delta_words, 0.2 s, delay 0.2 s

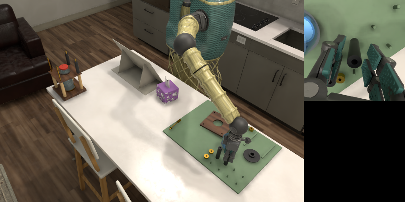R 418 1159 841, 0 100 0, -30 0 -95, 40. Base. Camera 1250, 0 67 74, 100 -1 0

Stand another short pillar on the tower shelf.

R down 1 close 40 B500500500
